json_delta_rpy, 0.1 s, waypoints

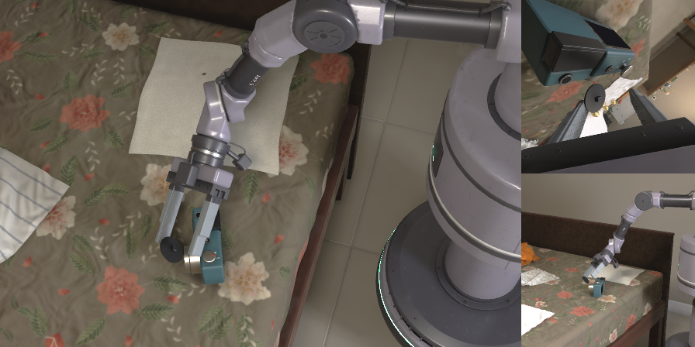R 557 293 101, 5 89 -44, -87 26 42, 72. Camera 203 898 1464, 16 -49 -86, -96 -29 -2

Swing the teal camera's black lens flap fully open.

{"arm": {"position": {"x": -5.2, "y": -2.9, "z": 0.1}, "rotation": {"roll": 0.0, "pitch": -5.4, "yaw": 2.8}}}
